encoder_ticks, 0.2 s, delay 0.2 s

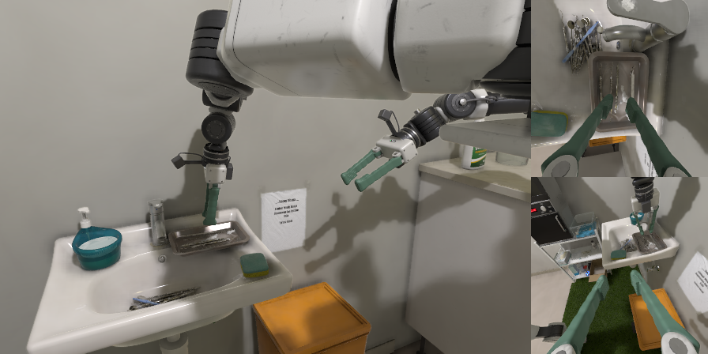R joints 103 24 -85 88 -35 14 -117, 597 95 987, 0 87 -50, 100 0 0, 45. L joints 120 29 -110 50 -69 2 16, 752 438 886, 17 13 -98, 98 -13 15, 26. Torso joints 436. Camera -89 581 1236, 90 -33 -28, -35 -94 -2
3215,2319,1086,3054,1648,2208,719,45,3410,2378,798,2616,1260,2076,2234,26,436

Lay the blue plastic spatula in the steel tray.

3215,2319,1086,3054,1648,2208,719,45,3424,2520,804,2874,1231,1985,2149,26,435
